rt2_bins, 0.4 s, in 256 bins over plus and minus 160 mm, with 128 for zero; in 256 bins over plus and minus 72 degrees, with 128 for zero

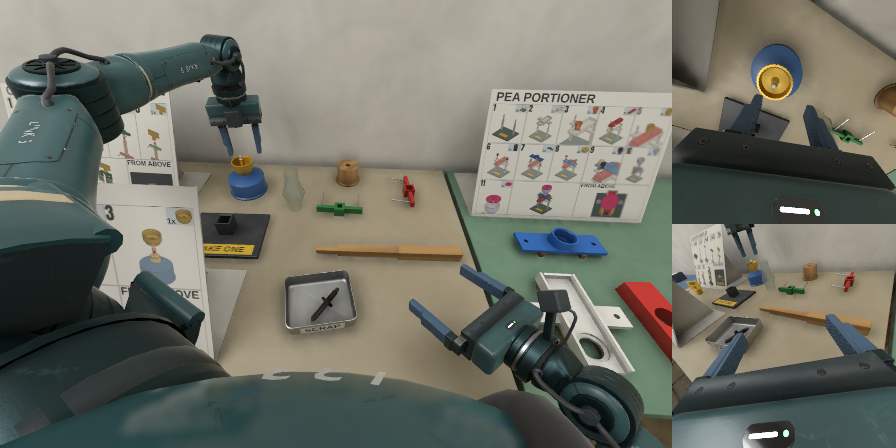R 398 26 109, 40 89 -24, 91 -41 0, 110. L 504 570 141, 0 1 -100, 66 -75 -1, 58. Base. Head 32 46. Camera 98 43 512, 59 37 -72, 53 -84 0

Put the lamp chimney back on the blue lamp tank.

0 128 128 128 128 128 128 0 135 63 140 128 129 128 120 128 128 128 128 128
